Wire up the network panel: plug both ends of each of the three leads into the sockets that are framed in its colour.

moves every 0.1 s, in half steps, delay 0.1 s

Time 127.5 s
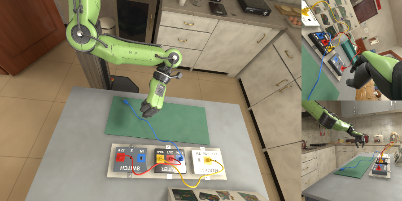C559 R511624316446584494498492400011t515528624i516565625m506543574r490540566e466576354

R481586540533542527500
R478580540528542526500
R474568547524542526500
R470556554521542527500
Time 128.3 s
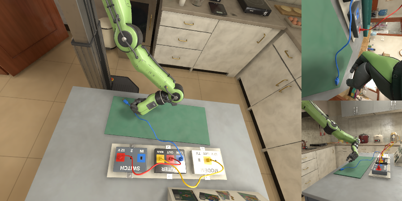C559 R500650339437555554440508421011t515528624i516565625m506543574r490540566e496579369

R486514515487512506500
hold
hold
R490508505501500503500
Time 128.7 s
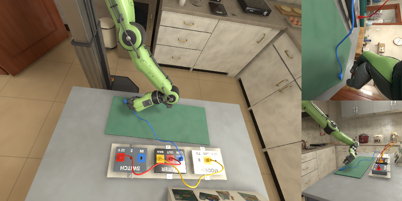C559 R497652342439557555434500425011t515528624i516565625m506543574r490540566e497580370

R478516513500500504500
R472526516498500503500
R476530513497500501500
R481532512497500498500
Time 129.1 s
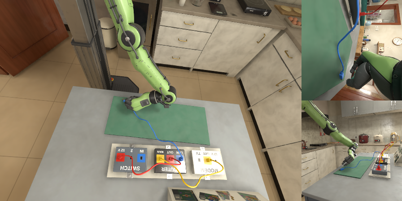C559 R493656344438556554434498425011t515528624i516565625m506543574r490540566e495582372

R491530507496500495500
R496524502496500495500
R500514500496500495500
R500508500
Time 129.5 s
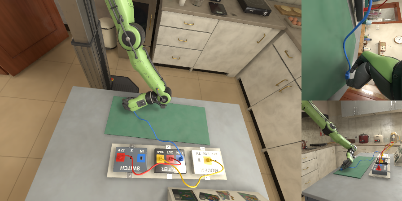C559 R491662345439559553433499425011t515528624i516565625m506543574r490540566e496582373

hold
hold
hold
Rt500505500i500496500
hold
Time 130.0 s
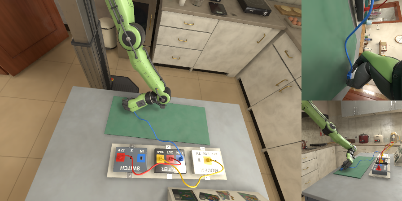C559 R491663345440560553433499425010t515529624i516564625m506543574r490540566e496582374

Ri500495500
Rt500504500i500495500
Ri500495500
Rt500502499i500496499
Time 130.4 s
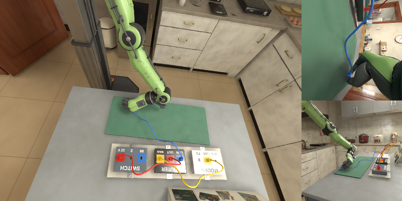C559 R491663345440560553433499425004t515533624i515560626m506543574r490540566e496582374

Rt501510497i502489496m500500498r500500498
Rt502518493i503482492m500500497r500500497
R500494500502498501500t502521492i503481492m500500497r500500497
R502484497501496503500t502522492m500500497r500500497
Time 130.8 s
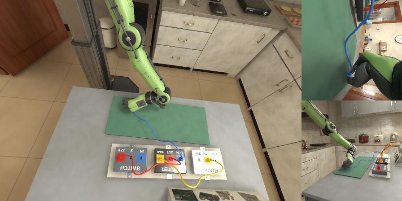C559 R491662345440560553434499425002t515533624i516558625m506544572r490540564e496582374

R506476483498490499500i503481492m500500497r500500497
R512472461492480490500t503520493m500500497r500500497
R514468445484472481500m500500497r500500497
R514462438476470474500
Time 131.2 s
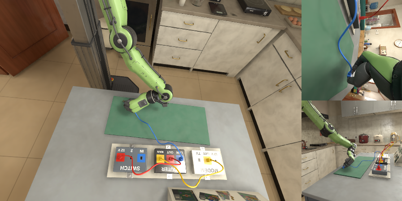C559 R493657338437567541444498417002t515534624i516558625m506544568r490540560e483585370

R511456435471468471500m500500497r500501497
R511452432466468468500
R510454429464468467500m500500497
R509462424463470464500m500500497r500501499
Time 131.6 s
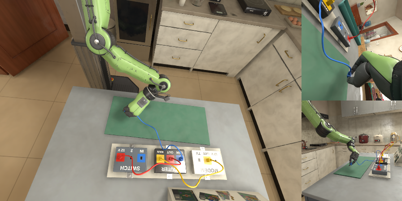C559 R496648322449586509463487408002t515534624i516558625m507544565r490541557e463582362

R507472418467470462500
R506484413471470459500
R506494408475470457500m500501499r500501499
R510500406481468454500
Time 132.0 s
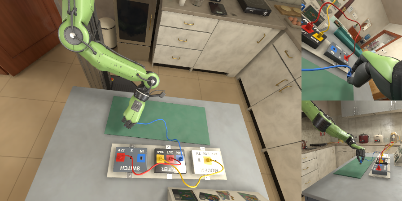C559 R498645302477595481478476406002t515534624i516558625m507544563r490542556e450572352

R515500406489468452500
R517498410497470451500
R517496417506474452500
R513496428512478453500
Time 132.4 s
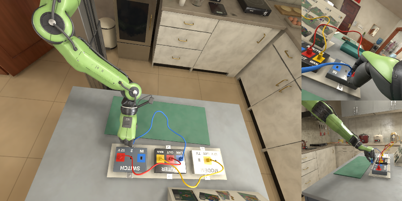C559 R503645284515596477491478403003t515534624i516558625m507545562r490543556e444560344

R508496440517482456500
R505498454520486459500
R502502469520490463500
R506502483518492471500
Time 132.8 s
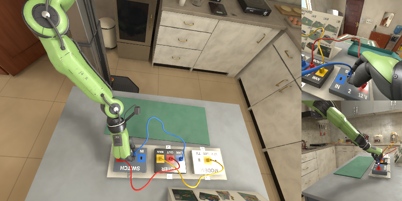C559 R505645275545589493497493400003t515534624i516558625m507545562r490543556e444557342

R507502492513496478500
R505500499507498488500
hold
hold
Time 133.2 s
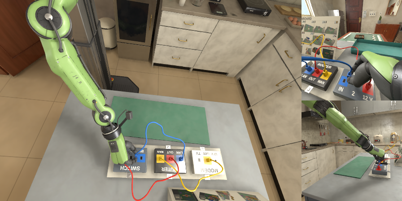C559 R507645274554584499499500400003t515534624i516558625m507545562r490543556e445558342

hold
hold
hold
R500502500
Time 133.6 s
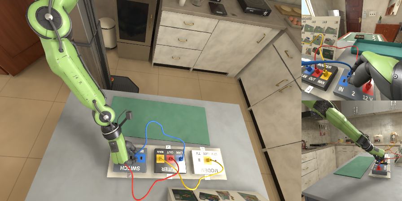C559 R507645274554584499499500400003t515534624i516558625m507545562r490543556e445558342

hold
hold
hold
hold
R504500500
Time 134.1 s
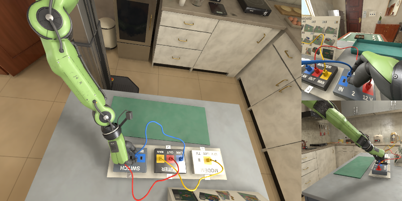C559 R507645274554584499499499400003t515534624i516558625m507545562r490543556e445558343

R515502502498504499500
R525504501497510498500
R528508500
R523512500497502501500
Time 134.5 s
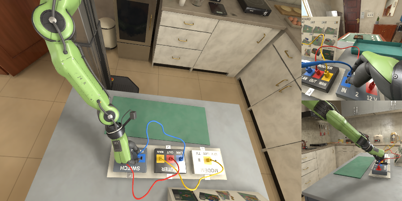C559 R510646274555584496495498400002t515534624i516558625m507545562r490543556e446560343

R512514500
R504512500500500500500
hold
hold
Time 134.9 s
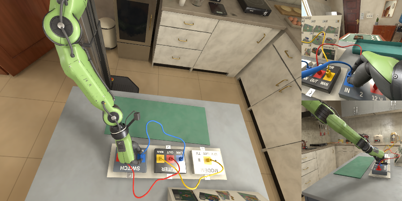C559 R512648274555584494494497400003t515534624i516558625m507545562r490543556e450565346

R500500500500500500500
hold
hold
hold
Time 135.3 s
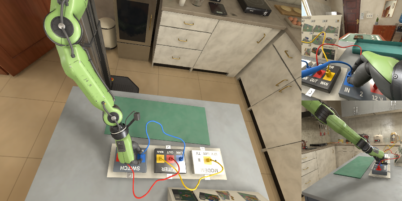C559 R512648274555584494494497400003t515534624i516558625m507545562r490543556e450565346

hold
R497500501
R497504501
R498506499
R500508500
R500510500
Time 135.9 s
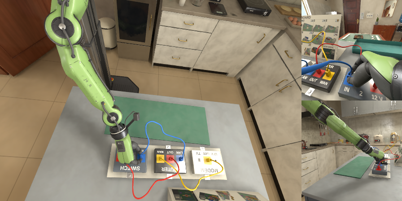C559 R512649274555584494495497400003t515534624i516558625m507545562r490543556e451566347

R499512502
R498512503
R498512503
hold
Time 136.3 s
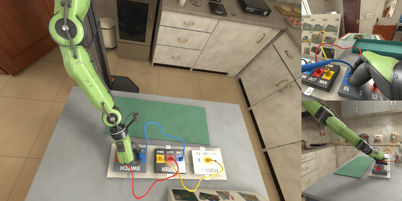C559 R512650274555584494495497400003t515534624i516558625m507545562r490543556e452567347

hold
hold
hold
R500502500t502520493i504480492
